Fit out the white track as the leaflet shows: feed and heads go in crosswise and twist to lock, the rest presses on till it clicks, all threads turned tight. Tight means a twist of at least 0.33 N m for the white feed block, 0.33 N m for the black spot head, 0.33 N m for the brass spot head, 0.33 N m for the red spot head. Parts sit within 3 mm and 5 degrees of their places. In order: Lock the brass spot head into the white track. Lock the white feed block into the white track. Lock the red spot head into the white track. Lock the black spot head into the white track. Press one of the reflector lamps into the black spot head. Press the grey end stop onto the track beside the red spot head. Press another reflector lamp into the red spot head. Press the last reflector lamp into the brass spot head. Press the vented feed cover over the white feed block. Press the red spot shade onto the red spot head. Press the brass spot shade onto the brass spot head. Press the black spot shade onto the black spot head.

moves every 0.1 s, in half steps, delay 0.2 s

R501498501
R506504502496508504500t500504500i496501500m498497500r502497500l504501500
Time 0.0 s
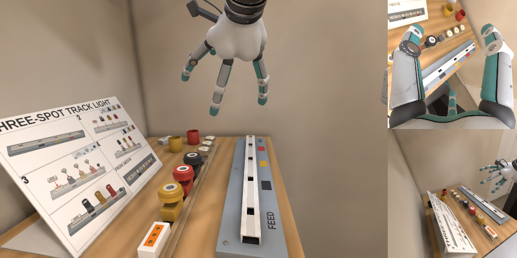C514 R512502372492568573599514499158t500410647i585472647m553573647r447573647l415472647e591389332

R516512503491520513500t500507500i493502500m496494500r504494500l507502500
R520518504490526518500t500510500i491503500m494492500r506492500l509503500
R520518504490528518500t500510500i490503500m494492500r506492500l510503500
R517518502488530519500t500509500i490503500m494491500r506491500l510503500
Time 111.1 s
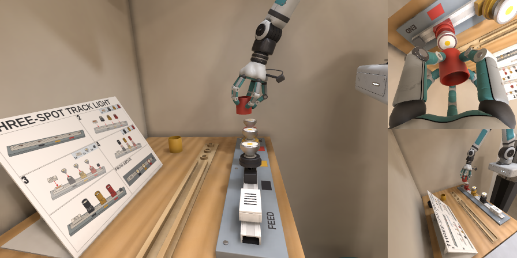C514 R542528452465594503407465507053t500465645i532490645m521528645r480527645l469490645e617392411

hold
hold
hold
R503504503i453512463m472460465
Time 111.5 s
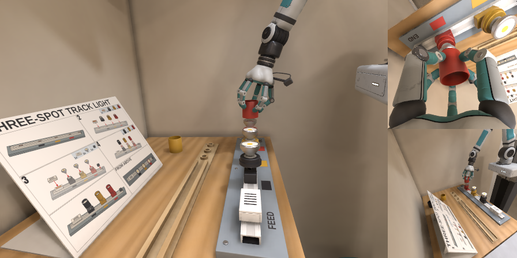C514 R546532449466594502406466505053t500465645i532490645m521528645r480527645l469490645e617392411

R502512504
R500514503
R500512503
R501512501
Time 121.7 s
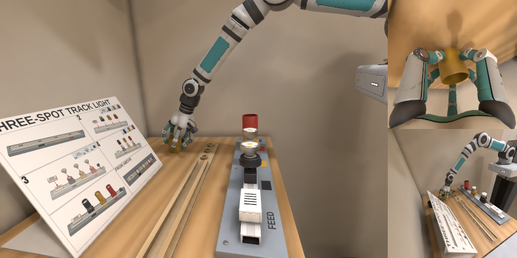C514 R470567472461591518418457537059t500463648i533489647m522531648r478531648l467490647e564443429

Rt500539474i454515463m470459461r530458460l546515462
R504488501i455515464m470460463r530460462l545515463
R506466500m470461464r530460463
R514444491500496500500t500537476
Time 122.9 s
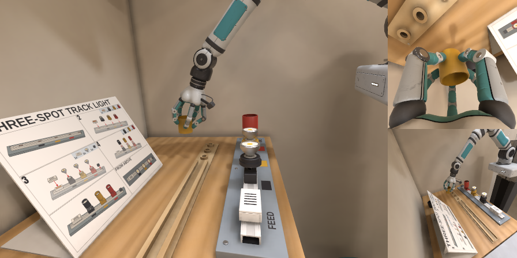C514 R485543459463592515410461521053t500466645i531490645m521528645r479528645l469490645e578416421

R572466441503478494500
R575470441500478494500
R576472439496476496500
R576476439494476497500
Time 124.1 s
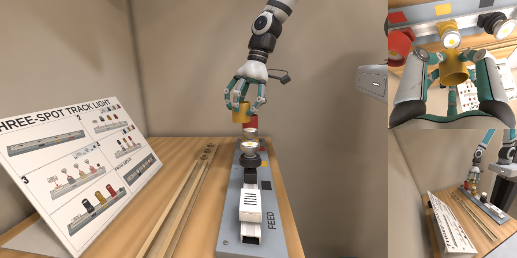C514 R533528419466594492409465476053t500466645i531490645m521528645r479528645l469490645e615391403

R507508498
hold
Rm468462464
R503498500
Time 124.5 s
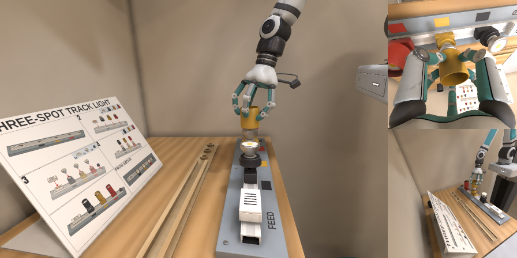C514 R537532416467594491410466474053t500466645i531490645m521528645r479528645l469490645e615391403

R503502500
R501512501499500501500
R501518501
R503520503
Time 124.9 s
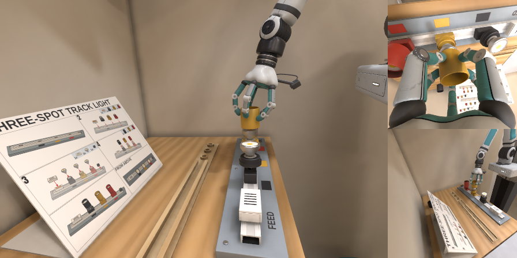C514 R537533416467594491410466474053t500466645i531490645m521528645r479528645l469490645e615391403

R504514501
hold
hold
hold
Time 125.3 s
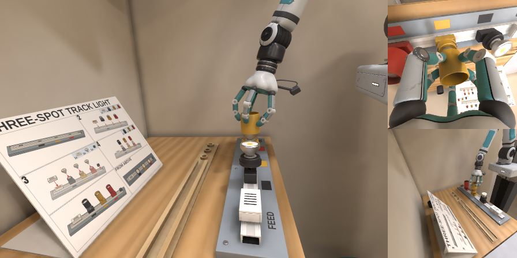C514 R537537416467594490410465474053t500466645i531490645m521528645r479528645l469490645e611392405

R501514501
R501530501500502500500i456515465m468462463r532461462l545516463
R501534501
R501526501
R503514503
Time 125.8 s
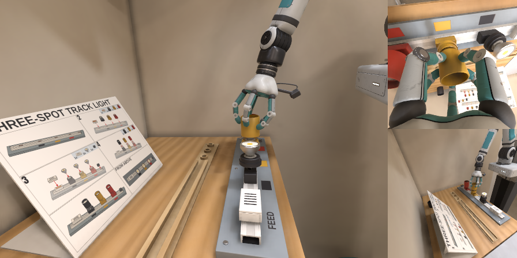C514 R537540416467594491410465474053t500466645i531490645m521528645r479528645l469490645e607394406

hold
hold
hold
R503504500
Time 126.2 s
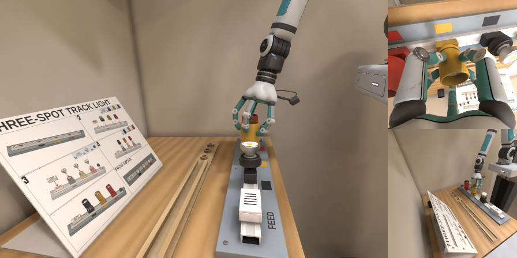C514 R537544416467594491410465475053t500466645i531490645m521528645r479529645l469490645e604396407

R503510500
R503514500
R504518501m467462463l545515464
R501524501
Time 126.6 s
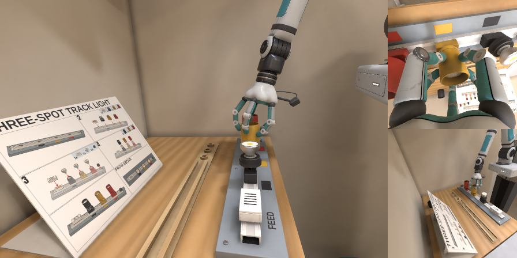C514 R537545416467594491410465475053t500467645i531490645m521528645r479529645l469490645e602396407

R500526500i455513465m470459463r529458463l545512465
R500526500
Rt500532480i456511467l545509467
hold
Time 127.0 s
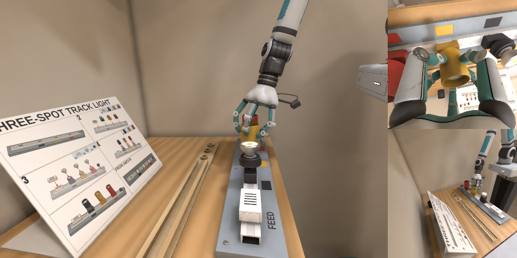C514 R537547416466594491410465475054t500470643i531493644m521530645r479531645l469494644e601397408

R497522500
hold
R497516500
R497510500
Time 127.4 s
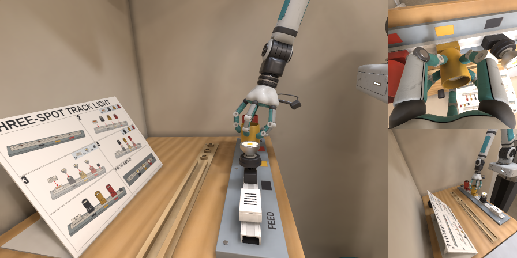C514 R537547416466594491410465474053t500471642i531494643m522530646r478531646l469494643e601397408

R497500500
R497494500
R497494500499500501500
hold
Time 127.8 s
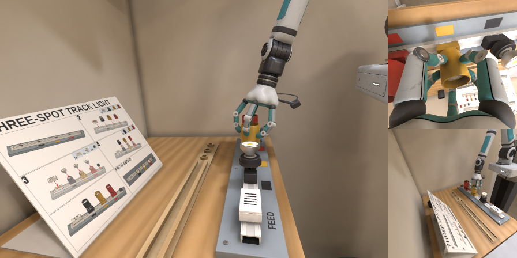C514 R537546416467594491410466474053t500470643i531494643m522530646r478530646l469494643e601397408

hold
Rt500518492i474507487m482476486r518476486l526507487
R500500500t500500499i499500500m500499500r500499500l501500500
Rt500499500i500500501m500500501r500500501l500500501
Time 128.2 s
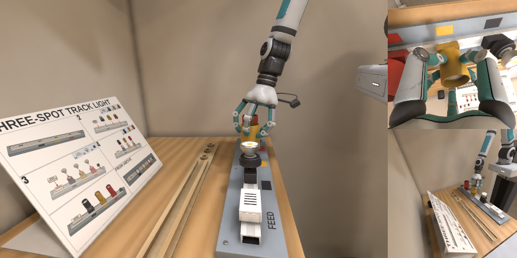C514 R537546416467594491409466474053t500470643i531493643m522529646r478529646l469493643e601397407

Rm501500500r500500499
Rt500500499i499500500r500499500l501500500
R499496501t500499500i500500499m500500499r500500499l501500499
R497476500t500496500i504499499m502503499r498503499l497498499
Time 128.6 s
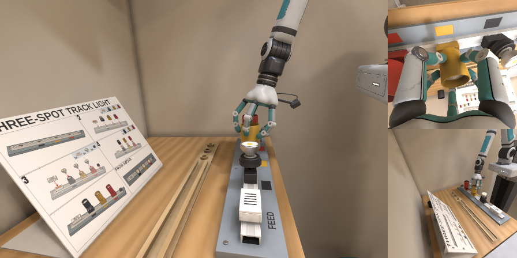C514 R537546416467594491410465474058t500467644i533492645m524531647r477532646l466492645e601397408

R497452500t500488503i511495501m505508500r495507500l490495501
R497432503t500482502i516492501m506510500r494510500l484492501
R493422507t500483502i513493502r495508501l487494502
R470430519500508500500t500492501i507496501l493496501
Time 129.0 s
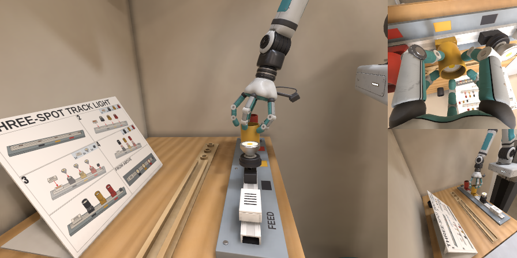C514 R536540416466594491410465474070t500459645i539490645m526535646r474535646l461489645e606394406

R439448532501516501500t500499501l498499501
R419466540504518501500t500502500
R412482545507520501500
R411492546510522501500t500501500
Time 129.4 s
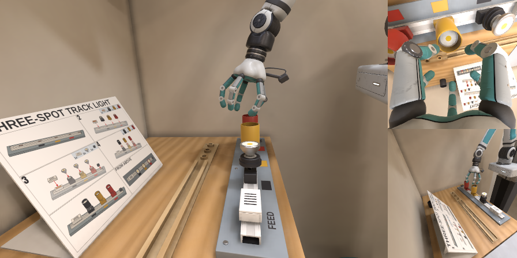C514 R527526421465594494408465481087t500448647i549484646m530541646r470541647l451484646e614391403

R411498546510520501500
R412502545506518503500
R413506546504518504500
R413510546502518504500
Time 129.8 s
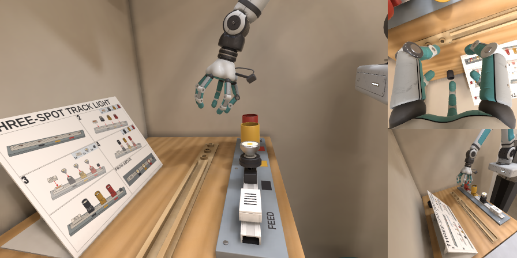C514 R506525431466594505406466493086t500449647i549484646m530541646r470541647l451484647e602396406

R413512546499518504500
R413516546497516506500
R413518546497516506500
R416520546496516507500
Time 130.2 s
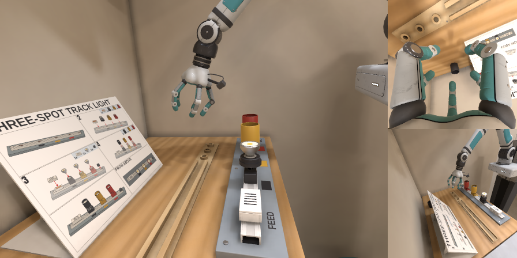C514 R486527441465593510407464505086t500449647i549484646m530541646r470541647l451484647e587406411

R416522546496514507500
R416526546496514507500
R416530543497514506500
R417536542497514506500
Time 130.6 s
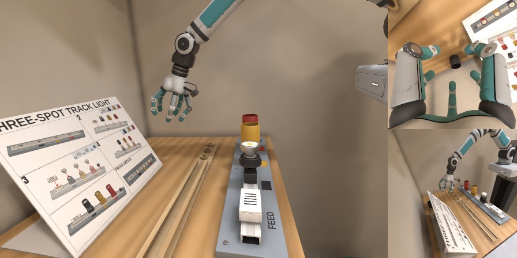C514 R464534453462592512410461519086t500449647i549484646m530541646r470541647l451484647e571424418

R420540541496514507500
R431546538497510506500
R444548530499508504500
R463544521
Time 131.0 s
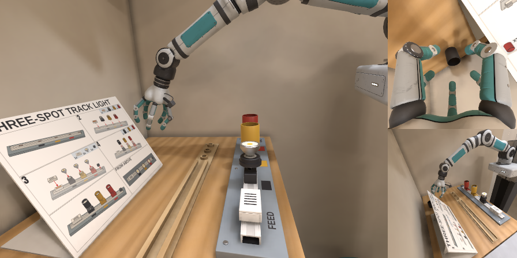C514 R446543462461591514413459528086t500449647i549484646m530541646r470541647l451484647e560446423

R481538512
R493522505
R500508503
hold
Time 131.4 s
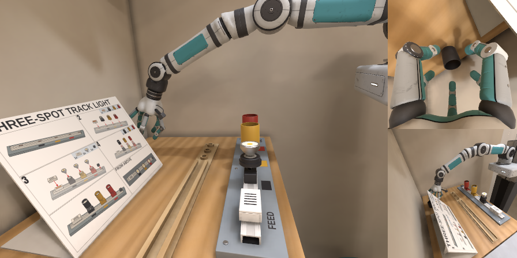C514 R440551465461591514414458530086t500449647i549484646m530541646r470541647l451484647e556460424

hold
hold
R503496500 B505499500
B514497500
B523494500
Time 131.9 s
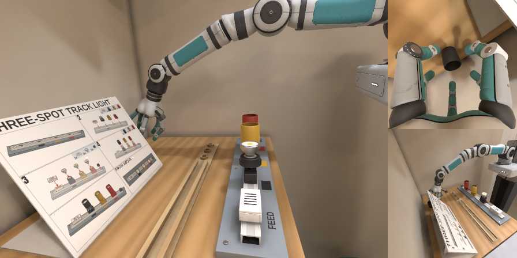C514 R440552465460591514414458530086t500449647i549484646m530541646r470541647l451484647e556461424

R500504503 B527493500
B525494500
B515496500
hold
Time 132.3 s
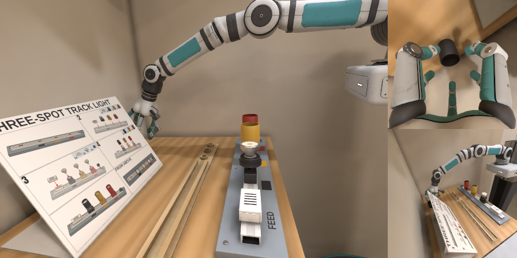C514 R433552471460591514414458530086t500449647i549484646m530541646r470541647l451484647e549462430

hold
hold
hold
hold
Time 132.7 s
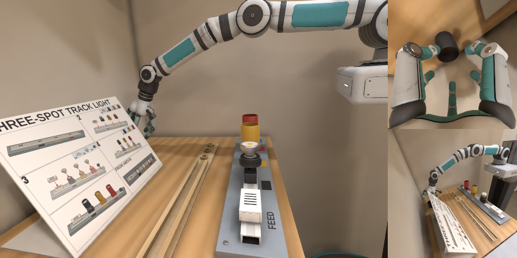C514 R430551473460590514415457530086t500449647i549484646m530541646r470541647l451484647e547460432

hold
hold
hold
R503516500r500499500
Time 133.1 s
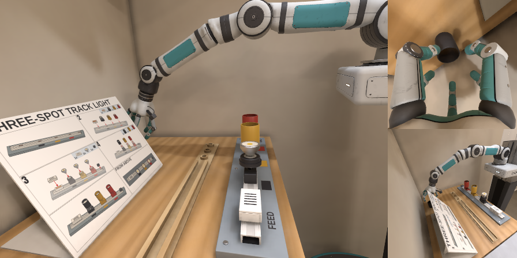C514 R430552473460591514414458530086t500449647i549484646m530541646r470541647l451484647e547461432

R501538501t500506499i493502499m496494499r505493499l508502499
R503550500t500501500i499500501m500499501r501499500l501500500
R503548500t500504499i496501500m497496500r503496499l505501499
R503546500t500499501i501500501m501502501r499502501l498499501
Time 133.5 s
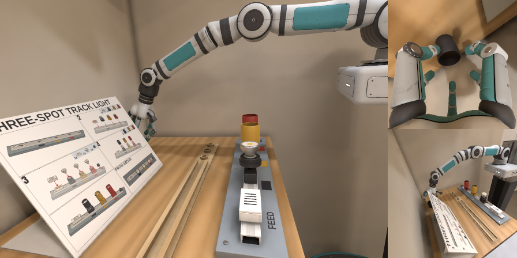C514 R430556473460591514414458530084t500450647i548484646m529540646r471540647l452485647e546465433

R503538500t500499500r499502500l498500500
R504520501
R504504501t500499500r499501500l499500500
hold
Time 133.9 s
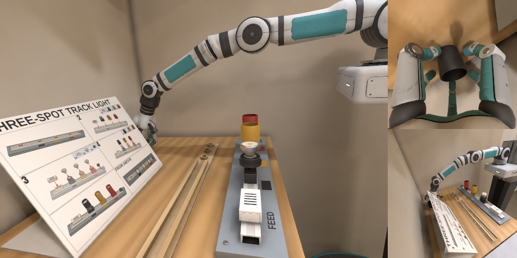C514 R430567473460591514414458530081t500452647i546485647m528539647r472539647l454485647e545474433

hold
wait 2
R506496500
hold
hold
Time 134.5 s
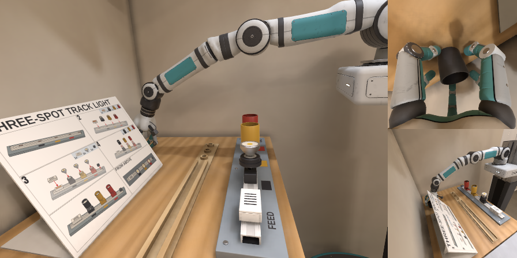C514 R430567473460591514414458530083t500451647i547485647m529540647r471540647l453485647e545474433

hold
Rt500502500i498500500m499498500r501499500l502500500
Rt500505500i495502500m497496500r503496500l505501500
Rt500508500i492503500m495493500r505493500l508503500
Rt500510500i489503500m494491500r506491500l510503500
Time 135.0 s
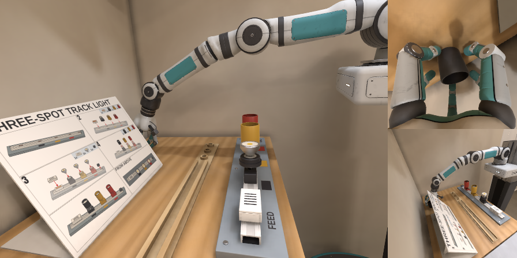C514 R430567473460591514414458530081t500451647i546485647m529539647r471540647l454485647e545474433

Rt500511500i489503500m493490500r507490500l511504500
Rt500512500i488504500m493490500r507490500l511504500
Rt500504500i498501500m498498500r502498500l503501500
Rt500515493i480507490m486481490r513482490l519506491
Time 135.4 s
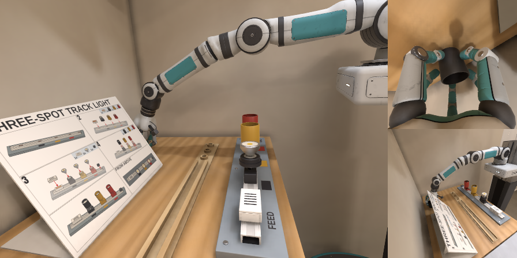C514 R430567473460591514414458530060t500462647i535489647m523531647r478531647l465489647e545474433

Rt500529483i462512474m475465473r525466474l537511476
Rt500539474i452515460m469457459r531458460l546515462
R503494500t500537476i453515462m470459461r530460462l545515464
R507474498m470460463r530461464
